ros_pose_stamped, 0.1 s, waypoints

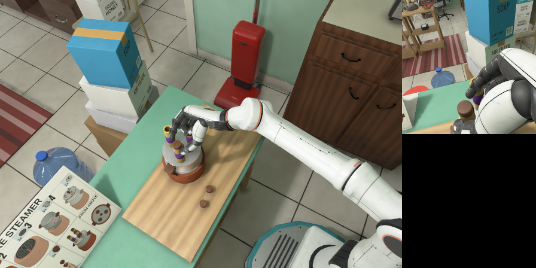R 699 5 285, 27 62 -74, 91 -41 -1, 27, tips 21 33 176, 21 101 178, 9 62 98, -14 57 86, -31 56 79. Camera 356 289 1090, 32 -38 -87, -82 -57 -5
pose: {position: {x: 0.6990, y: 0.0046, z: 0.2848}, orientation: {x: -0.783, y: -0.507, z: -0.300, w: 0.199}}
gripper: {position: 0.0269}
thumb: {thumb_x: 0.0210, thumb_y: 0.0332, thumb_z: 0.1764}
index: {index_x: 0.0212, index_y: 0.1007, index_z: 0.1783}
middle: {middle_x: 0.0089, middle_y: 0.0620, middle_z: 0.0982}
ring: {ring_x: -0.0139, ring_y: 0.0568, ring_z: 0.0861}
little: {little_x: -0.0307, little_y: 0.0561, little_z: 0.0787}

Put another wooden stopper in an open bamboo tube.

pose: {position: {x: 0.6943, y: -0.0049, z: 0.2980}, orientation: {x: -0.784, y: -0.507, z: -0.300, w: 0.199}}
gripper: {position: 0.0275}
thumb: {thumb_x: 0.0211, thumb_y: 0.0330, thumb_z: 0.1765}
index: {index_x: 0.0211, index_y: 0.1001, index_z: 0.1782}
middle: {middle_x: 0.0089, middle_y: 0.0626, middle_z: 0.1017}
ring: {ring_x: -0.0139, ring_y: 0.0573, ring_z: 0.0912}
little: {little_x: -0.0303, little_y: 0.0564, little_z: 0.0819}
